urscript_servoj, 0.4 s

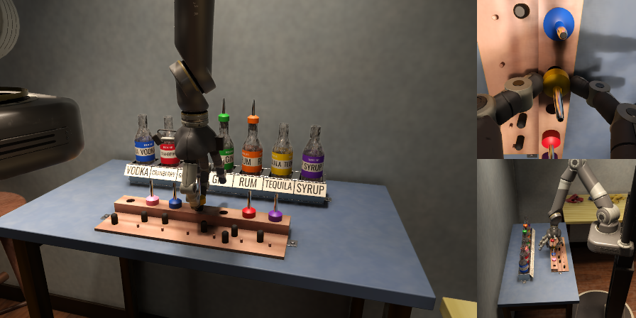R joints 38 42 29 132 -73 22 27, 445 -65 72, 5 1 -100, 95 30 5, 26, tips 0 -26 175, 30 105 171, 0 24 177, -30 105 171. Torso joints 876. Camera -139 -516 406, 82 48 -31, 51 -86 1
servoj([0.6581, 0.7268, 0.5056, 2.3031, -1.2657, 0.3851, 0.4697])
rq_move(211)
set_thumb([0.000, -0.026, 0.175])
set_index([0.030, 0.105, 0.171])
set_middle([0.000, 0.024, 0.177])
set_ring([-0.030, 0.105, 0.171])
set_torso([0.876])

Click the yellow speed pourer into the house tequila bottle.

servoj([0.8373, 0.6310, 0.7097, 2.3136, -1.0970, 0.5336, 0.2233])
rq_move(235)
set_thumb([0.000, -0.016, 0.172])
set_index([0.030, 0.097, 0.176])
set_middle([0.000, 0.008, 0.172])
set_ring([-0.030, 0.097, 0.175])
